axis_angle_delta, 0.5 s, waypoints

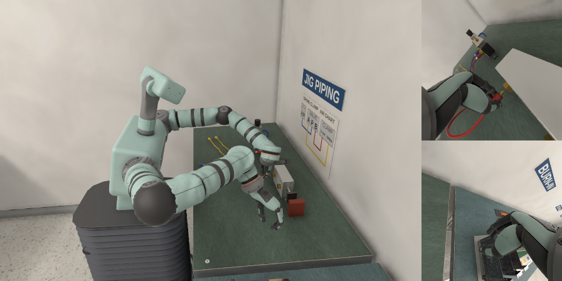R 491 -365 214, -1 0 -100, 71 -70 0, 25, tips 13 20 105, 17 58 105, 3 58 105. L 600 105 56, -1 -1 -100, 1 -100 1, 8, tips 13 -29 104, 17 -50 107, 3 -49 105. Base. Camera 318 -949 781, 2 90 -44, 100 -5 -5

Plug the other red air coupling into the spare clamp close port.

right position: 0.0 0.0 0.0; gripper: 2.4; thumb: 0.0 0.0 0.0; index: 0.0 0.0 0.0; middle: 0.0 0.0 0.1
left position: 0.5 -0.2 0.1; rotation: -0.45 -0.81 -0.38 0.1; gripper: 0.0; thumb: 0.2 -2.1 -0.8; index: -0.1 1.6 -0.6; middle: 0.1 0.6 -0.3
base: 0.0 0.0 0.0
